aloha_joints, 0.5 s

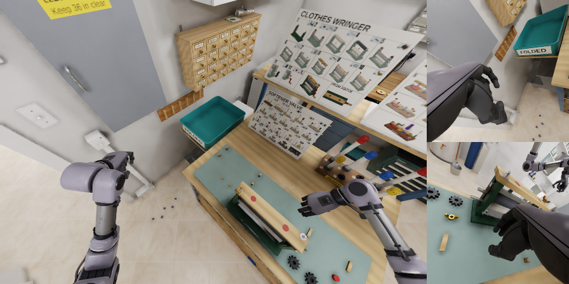R joints -2 54 100 94 -96 -96, 347 -427 142, 4 5 -100, -28 96 4, 30, tips 15 25 124, 22 69 126, 5 69 126, -11 41 66, -27 38 59. L joints 13 21 126 13 -99 17, 488 357 290, 4 3 -100, -99 -14 -4, 17, tips 16 -24 108, 23 -69 110, 5 -44 74, -11 -40 66, -27 -38 60. Torso joints 649. Base. Head 0 55. Camera 232 0 852, 57 0 -82, 0 -100 0
[0.226, 0.367, 2.199, 0.222, -1.731, 0.289, 0.18, 0.016, -0.024, 0.108, 0.023, -0.069, 0.110, 0.005, -0.044, 0.074, -0.011, -0.040, 0.066, -0.027, -0.038, 0.060, -0.027, 0.946, 1.738, 1.633, -1.682, -1.671, 0.31, 0.015, 0.025, 0.124, 0.022, 0.069, 0.126, 0.005, 0.069, 0.126, -0.011, 0.041, 0.066, -0.027, 0.038, 0.059, 0.649, 0.000, 0.000, 0.000, 0.002, 0.961]

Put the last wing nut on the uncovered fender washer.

[0.225, 0.367, 2.199, 0.223, -1.731, 0.289, 0.18, 0.016, -0.024, 0.108, 0.023, -0.070, 0.110, 0.005, -0.044, 0.074, -0.012, -0.040, 0.065, -0.027, -0.038, 0.060, -0.198, 0.890, 1.835, 1.492, -1.831, -1.967, 0.31, 0.015, 0.024, 0.125, 0.023, 0.069, 0.126, 0.005, 0.069, 0.125, -0.011, 0.041, 0.066, -0.027, 0.038, 0.060, 0.649, 0.000, 0.000, 0.000, 0.002, 0.961]
